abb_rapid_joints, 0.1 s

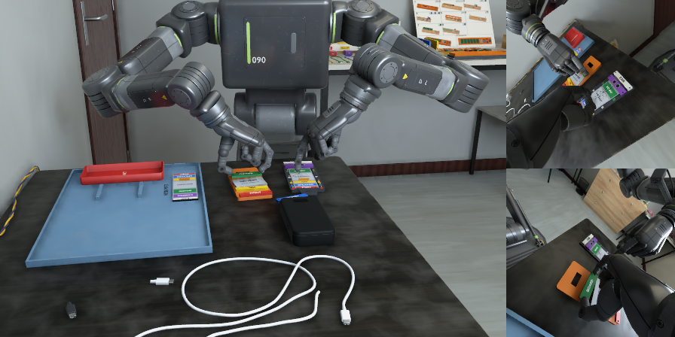R joints 73 31 -63 92 96 -80 -54, 473 -54 767, 0 -1 -100, -29 96 0, 33, tips 18 16 113, 15 84 113, 7 45 63, -10 43 56, -22 42 51. L joints 70 41 -57 104 85 -80 -30, 478 120 789, -1 11 -99, -11 99 11, 0, tips 33 -77 94, 28 -109 122, 6 -41 64, -10 -37 59, -22 -37 55. Torso joints 169. Base. Camera 1502 32 1161, -94 -6 -35, -6 100 -1
T_ROB_R: MoveAbsJ [72.6,31.0,-62.9,92.4,95.7,-79.6,-53.6], vmax, fine, tool0;
T_ROB_R: g_MoveTo 33.3;
T_ROB_R: Set_thumb [18.3,16.2,112.5];
T_ROB_R: Set_index [14.7,84.4,113.1];
T_ROB_R: Set_middle [6.6,44.7,62.7];
T_ROB_R: Set_ring [-10.4,42.6,56.2];
T_ROB_R: Set_little [-22.3,42.0,51.1];
T_ROB_L: MoveAbsJ [70.1,40.9,-56.6,103.7,85.2,-79.8,-30.0], vmax, fine, tool0;
T_ROB_L: g_MoveTo 0.0;
T_ROB_L: Set_thumb [33.2,-77.4,94.5];
T_ROB_L: Set_index [28.4,-109.4,121.6];
T_ROB_L: Set_middle [5.6,-40.5,64.2];
T_ROB_L: Set_ring [-9.8,-37.2,58.9];
T_ROB_L: Set_little [-22.1,-37.5,54.6];
Set_torso [169.3];
Set_base [0.0,0.0,0.0];

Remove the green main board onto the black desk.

T_ROB_R: MoveAbsJ [72.5,31.1,-62.9,92.7,95.6,-79.5,-53.4], vmax, fine, tool0;
T_ROB_R: g_MoveTo 18.3;
T_ROB_R: Set_thumb [20.1,50.3,97.5];
T_ROB_R: Set_index [22.3,42.5,94.4];
T_ROB_R: Set_middle [6.6,44.8,63.5];
T_ROB_R: Set_ring [-10.7,43.0,56.7];
T_ROB_R: Set_little [-21.8,41.5,51.5];
T_ROB_L: MoveAbsJ [70.1,40.9,-56.6,103.6,85.1,-79.7,-30.1], vmax, fine, tool0;
T_ROB_L: Set_thumb [33.3,-77.6,94.4];
T_ROB_L: Set_index [28.3,-109.6,121.5];
T_ROB_L: Set_middle [5.7,-40.3,64.7];
T_ROB_L: Set_ring [-9.7,-37.2,59.5];
T_ROB_L: Set_little [-21.6,-37.5,54.6];
